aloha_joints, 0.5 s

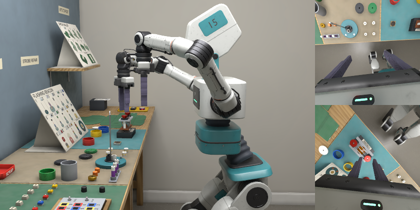R joints 119 29 -101 81 -65 97 20, 494 -149 151, 0 0 -100, -53 85 0, 41. L joints 147 36 -117 95 -46 98 -129, 397 193 242, 0 0 -100, 0 -100 0, 128. Torso joints 207. Base. Camera 414 1798 476, -5 -99 -15, -100 5 0
[2.572, 0.636, -2.042, 1.653, -0.797, 1.716, -2.260, 1.00, 2.084, 0.498, -1.768, 1.422, -1.135, 1.695, 0.349, 0.32, 0.207, 0.000, 0.000, 0.000]

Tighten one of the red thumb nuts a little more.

[2.571, 0.636, -2.042, 1.653, -0.797, 1.716, -2.260, 1.00, 2.041, 0.519, -1.785, 1.480, -1.168, 1.638, 0.375, 0.32, 0.207, 0.000, 0.000, 0.000]
